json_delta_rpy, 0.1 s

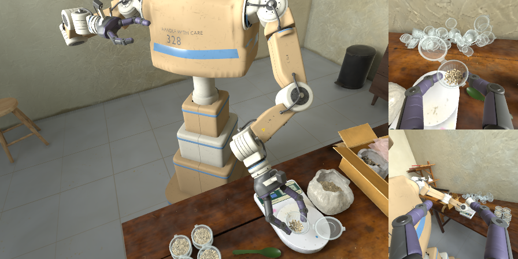R 275 -86 1212, 6 100 -7, 97 -7 -23, 76, tips 0 -51 146, 0 42 147. L 517 469 833, 46 70 -54, 84 -55 0, 40, tips 0 27 146, 0 -29 146. Camera 897 425 1458, -66 -38 -65, -42 90 -10

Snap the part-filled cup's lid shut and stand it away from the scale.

{"right": {"position": {"x": 3.2, "y": 1.9, "z": -5.1}, "rotation": {"roll": 0.2, "pitch": 1.9, "yaw": 0.3}, "grip": 0.48, "thumb": {"thumb_x": 0.0, "thumb_y": 2.4, "thumb_z": 0.0}}, "left": {"position": {"x": 6.2, "y": -7.9, "z": 3.8}, "rotation": {"roll": -0.2, "pitch": -0.1, "yaw": -4.4}, "grip": 0.20}}
